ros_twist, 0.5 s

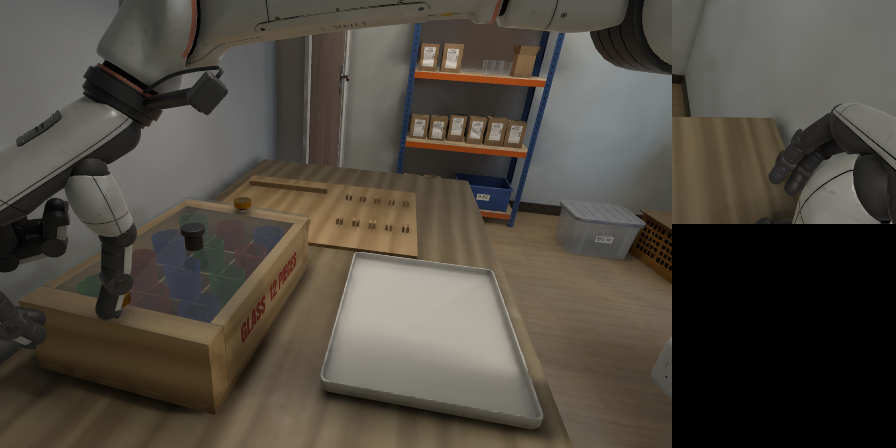R 866 -25 131, -1 1 -100, 82 58 0, 39, tips 26 34 177, 34 95 178, 8 95 178, -14 58 93, -30 55 85. Base. Camera 632 285 376, -4 -91 -42, -100 2 6

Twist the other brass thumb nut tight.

twist: {linear: {x: 0.009, y: -0.069, z: -0.002}, angular: {x: 0.00, y: 0.00, z: 0.00}}
gripper: {position: 0.034}
thumb: {thumb_x: -0.005, thumb_y: -0.003, thumb_z: 0.000}
index: {index_x: 0.000, index_y: 0.000, index_z: 0.000}
middle: {middle_x: 0.000, middle_y: 0.000, middle_z: 0.000}
ring: {ring_x: 0.000, ring_y: -0.002, ring_z: 0.003}
little: {little_x: 0.000, little_y: 0.000, little_z: 0.000}
cmd_vel: {linear: {x: 0.000, y: 0.000}, angular: {z: 0.000}}
